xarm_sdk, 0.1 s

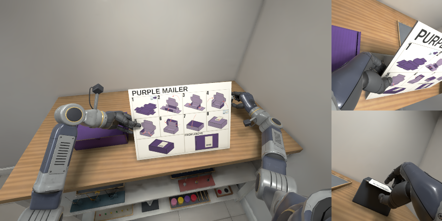R 685 -486 82, 82 25 -51, 53 -1 85, 16, tips 15 25 124, 15 69 126, 6 43 74, -10 41 66, -22 39 60. L 526 25 141, -25 -86 -44, -87 0 50, 0, tips 16 -41 122, 21 -54 124, 4 -55 125, -12 -55 122, -28 -54 109. Base. Head -10 42. Camera 116 -16 577, 73 -13 -67, -17 -98 0
right.set_servo_cartesian([684.8, -485.9, 81.5, 121.3, -8.1, 102.2])
right.set_gripper_position(143)
right.move_thumb(15.4, 25.0, 124.5)
right.move_index(15.1, 68.9, 125.6)
right.move_middle(6.1, 43.4, 74.1)
right.move_ring(-9.6, 40.5, 66.2)
right.move_little(-21.5, 39.3, 59.9)
left.set_servo_cartesian([525.8, 25.3, 141.0, 131.0, -48.4, -49.4])
left.set_gripper_position(0)
left.move_thumb(15.9, -41.3, 122.3)
left.move_index(20.7, -54.2, 124.4)
left.move_middle(4.4, -55.4, 124.5)
left.move_ring(-12.3, -55.4, 121.8)
left.move_little(-27.7, -53.9, 109.4)
base.move(0.0, 0.0, 0.0)
head.move(-10.1, 42.0)

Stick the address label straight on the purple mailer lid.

right.set_servo_cartesian([696.8, -482.7, 79.2, 121.3, -8.0, 102.1])
right.set_gripper_position(113)
right.move_thumb(15.4, 26.0, 124.5)
right.move_index(15.1, 66.9, 125.6)
right.move_middle(6.0, 43.5, 74.3)
right.move_ring(-9.6, 40.7, 66.2)
right.move_little(-20.6, 38.8, 60.0)
left.set_servo_cartesian([525.7, 25.1, 140.9, 130.9, -48.3, -49.4])
left.move_thumb(17.8, -53.7, 117.0)
left.move_index(20.3, -46.3, 121.0)
left.move_middle(4.5, -52.8, 123.5)
left.move_ring(-12.5, -52.3, 120.3)
left.move_little(-27.6, -53.9, 109.4)
base.move(0.1, 0.3, 0.0)
head.move(-10.0, 42.0)
